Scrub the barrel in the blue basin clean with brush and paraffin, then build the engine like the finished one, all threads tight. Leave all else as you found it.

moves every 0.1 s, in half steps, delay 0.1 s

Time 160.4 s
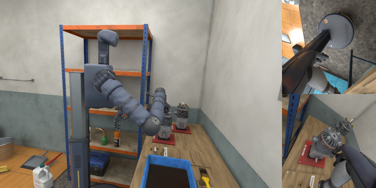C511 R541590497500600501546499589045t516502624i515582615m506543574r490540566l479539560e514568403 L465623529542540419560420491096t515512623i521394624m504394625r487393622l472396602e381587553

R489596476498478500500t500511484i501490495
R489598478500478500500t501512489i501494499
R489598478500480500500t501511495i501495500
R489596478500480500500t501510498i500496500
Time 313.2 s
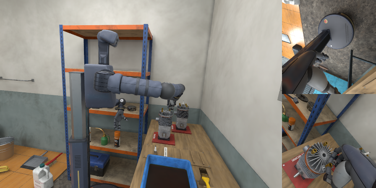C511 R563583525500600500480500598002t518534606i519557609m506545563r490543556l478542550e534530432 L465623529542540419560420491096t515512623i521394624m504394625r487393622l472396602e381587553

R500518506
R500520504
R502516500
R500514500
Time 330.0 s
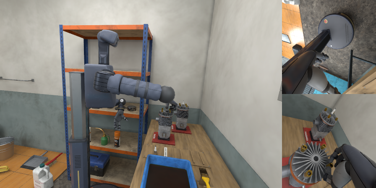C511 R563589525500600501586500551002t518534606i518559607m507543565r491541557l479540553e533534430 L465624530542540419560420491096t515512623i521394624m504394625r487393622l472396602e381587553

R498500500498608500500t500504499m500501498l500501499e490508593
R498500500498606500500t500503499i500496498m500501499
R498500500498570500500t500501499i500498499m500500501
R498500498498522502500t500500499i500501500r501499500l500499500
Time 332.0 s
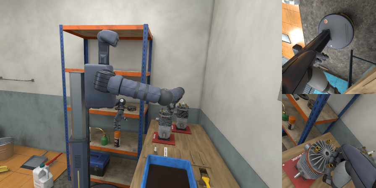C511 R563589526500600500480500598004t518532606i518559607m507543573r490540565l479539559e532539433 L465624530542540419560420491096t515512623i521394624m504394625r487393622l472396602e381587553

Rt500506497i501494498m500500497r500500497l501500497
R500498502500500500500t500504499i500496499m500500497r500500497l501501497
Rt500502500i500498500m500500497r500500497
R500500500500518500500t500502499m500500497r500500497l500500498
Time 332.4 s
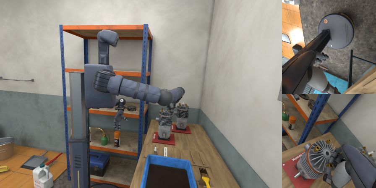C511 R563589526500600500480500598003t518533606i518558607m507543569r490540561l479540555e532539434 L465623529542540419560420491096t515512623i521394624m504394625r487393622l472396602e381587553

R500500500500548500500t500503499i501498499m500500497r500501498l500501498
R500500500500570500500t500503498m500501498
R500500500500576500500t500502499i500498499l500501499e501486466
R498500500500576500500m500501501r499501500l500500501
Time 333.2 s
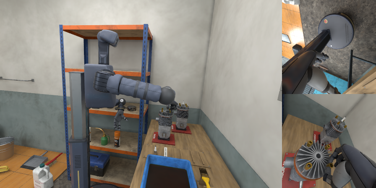C511 R563589525500600500570500572003t518533606i518559608m507544566r490541559l478541554e533536427 L465624530542540419560420492096t515512623i521394624m504394625r487393622l472396602e381587553

R498500498498602500500i501494497m500501498r500501498
R498500498498608500500m500501498r500501498e494506586
R498500500500610500500l500500499
R496500498500588500500t500502499i500497498
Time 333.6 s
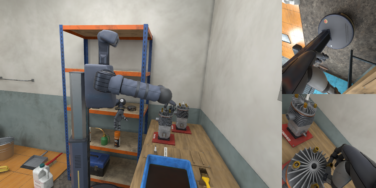C511 R563589525500600501600500502003t518534606i519559608m507545564r490543557l478542552e532538440 L465624530542540419560420491096t515512623i521394624m504394625r487393622l472396602e381587553

R496500498498546500500t500501500i500501500m500499501r500500501l500500501
R498500498498494500500t500498500i500501500l500500501
R498500496498440502500t500497501i500503500e514486445
R500500496500404502500t500496500i500503500
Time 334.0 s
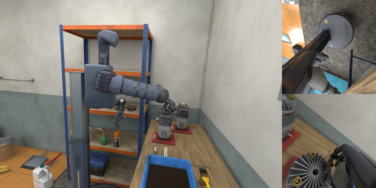C511 R563589526501600500597499478004t518534606i518560608m507544564r490543557l478542552e530540450 L465624530542540419560420492096t515512623i521394624m504394625r487393622l472396602e381587553

R502502498500392502500i500503500
R502500500500394500500m500500504r500500502l500500501e504492418
R500498502502400500500i499501500m500500506r500497504l501497503
R500500502502408500500m500500506r500497504l501499503e502478454
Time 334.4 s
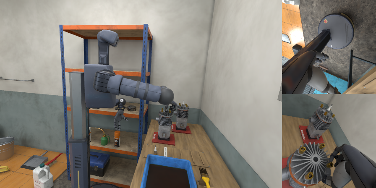C511 R563590525500600499586500550009t518530606i518564608m507544566r490543558l478541553e533537432 L465623529542540419560420491096t515512623i521394624m504394625r487393622l472396602e381587553

R502500500502416502500m500500505r500500502
R502496500502422502500m500500504r500500502l500500502
R502498502502424500500t500505500i501495500r500500504l501499504
R502500502502424500500
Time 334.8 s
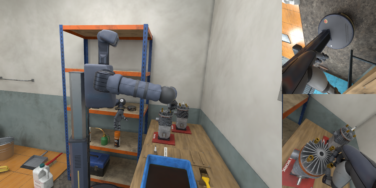C511 R563589525500600500532500595009t518530606i518564608m507544573r490541563l478540556e533534426 L465623529542540419560420491096t515512623i521394624m504394625r487393622l472396602e381587553

R500500502502424500500
R500500502500434500500t500498500i500499499
R500500502500462500500t500501498i500497498m500500499r500500499l500500499
R500500502500496500500t500504497i501495497m500500497r500500497l500500497
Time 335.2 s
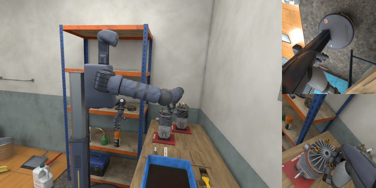C511 R563589526500600500482500598005t518532606i518559607m507544574r490540566l479539559e532539432 L465623529542540419560420491096t515512623i521394624m504394625r487393622l472396602e381587553

R502500500500536500500t500506497e503486474
R500500498500564500500i501495498m500500497r500500497l501501497
R500500498500574500500m500500497r500500497
R500500500500574500500t500506498i501493498m500500497l501501498e503480480
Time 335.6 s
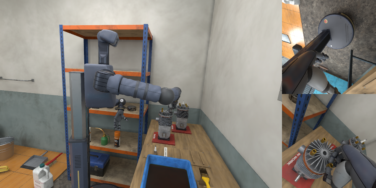C511 R563589525500600500513500599003t518533606i519559607m507544570r490540562l479540556e533537429 L465623529542540419560420491096t515512623i521394624m504394625r487393622l472396602e381587553

R500500500500574500500i501493497m500500497r500500497l500500498
R500500498498578500500t501506497m500500497l500500498
R500502498498586500500m500500497r500501497l500500498
R498502498500592500500t501505497i500495497m500500497l500501498
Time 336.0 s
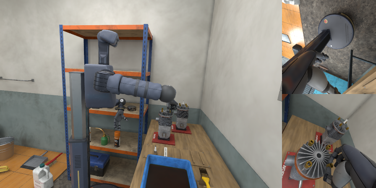C511 R563589525500600500565500576003t517533606i519559608m507544566r490540559l479540553e533533427 L465624530542540419560420492096t515512623i521394624m504394625r487393622l472396602e381587553

R498500498500598500500t501504498m500500497
R498500498500606500500m500501498r499501499l500501499
R498500498500610500500i501495498l500501499e490508591
R496500498498602500500t501502499i501496498r500501499
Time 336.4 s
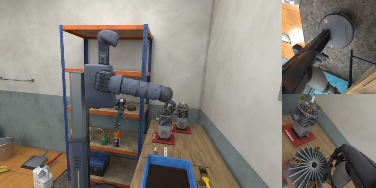C511 R563589525500600501599500510003t518534606i518559607m507545563r490542557l478541551e533535438 L465624530542540419560420491096t515512623i521394624m504394625r487393622l472396602e381587553

R496500498498564500500t500501500i500499500r501500500
R496500498498516502500t500499500i500501500m500499501l500499501
R498502498498458502500t500497501i500502500r500499501
R500502498500414500500t500496500i500503500e515490423
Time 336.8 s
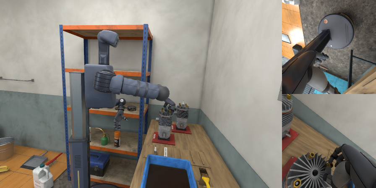C511 R563589525500600500598500478004t518533606i518560608m507544563r491542557l478541551e531537450 L465624530542540419560420492096t515512623i521394624m504394625r487393622l472396602e381587553

R500500498500394500500
R500498498500392502500i499503500m500500501r500500501e508486414
R500500500500400502500m500499505r500500502l501499504
R500500502502408500500m500499507r500501504l501499503e502482450
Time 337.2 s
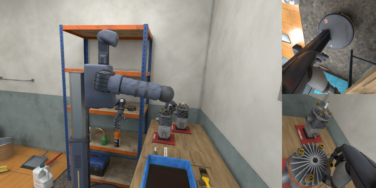C511 R563590525500600499586501552009t518530606i518563608m507544564r490541558l478541552e533534434 L465624529542540419560420491096t515512623i521394624m504394625r487393622l472396602e381587553

R500500502502414500500m500500506r500500504
R502496502502422500500m499501505l501498503
R502498500502426502500r499500502
R502498500502426502500t500505501i501495500m500500503r500499504l500500504
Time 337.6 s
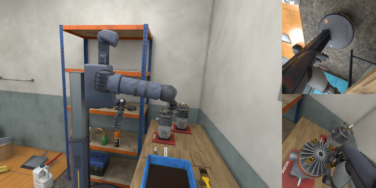C511 R563590525500600499539501592009t518530606i518564608m506544572r490541562l479539556e533532426 L465623530542540419560420491096t515512623i521394624m504394625r487393622l472396602e381587553

R500500502502426500500
R500500502502426500500m500500501
R500500502502444500500t500499499i500500499
R498500502500474500500t500501498i500498499m500500498r500500499l500500499e497518522
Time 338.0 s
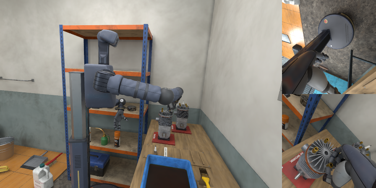C511 R563589525499600500486499599003t518533607i519560608m506543574r491540566l479539559e533537431 L465623529542540419560420491096t515512623i521394624m504394625r487393622l472396602e381587553

R498500500498514498500t500504497i501496498m500500497r500500497l501500497
R500500500500550498500t500506497i501495498m500500497
R500498498500570500500t501507497i501494498m500500497r500500497l501500497
R500498498500576500500t500507498m500500497r500500497e505464470
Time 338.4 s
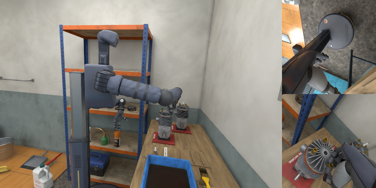C511 R563590525500600500498500600003t518533606i519558607m506543572r491540563l479539557e532539430 L465624530542540419560420491096t515512623i521394624m504394625r487393622l472396602e381587553

R500498500500574500500m500500497l500500498
R498500500500572500500t500505498m500500497r499500497l500500498
R498500498500578500500t500504498i500495498m500500497l500500498
R498500498500584500500t501503498i500496498m500500497r500501497l500501498e503492530
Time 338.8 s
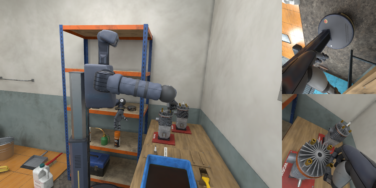C511 R563590525500600500551500586002t517534606i519558608m506544568r490540560l479539554e533533426 L465624530542540419560420492096t515512623i521394624m504394625r487393622l472396602e381587553

R498500500500590500500t501502499i501497498m500500497r500501498
R498500498498600500500t501501499i501497498m500501499r500502499l500501499
R498500498498608502500i500498498m500501501l500501500
R498500500498610500500m500500502r500501501l500500501e486510597
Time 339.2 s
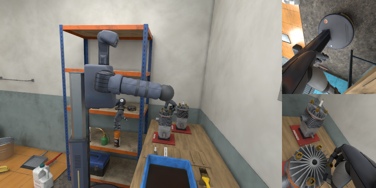C511 R563589525500600501597500525003t518534606i519559608m506544564r490541558l479540552e533533435 L465623529542540419560420491096t515512623i521394624m504394625r487393622l472396602e381588553

R496500500498592500500t500501500i500498500m500500501r500500501
R496500500498550500500t499500500i501500500m500500499r500499500l500499500
R498502498498500500500t500499500i501501500l500500499
R500502496498444500500t500497501i500502500r500500499e512488451
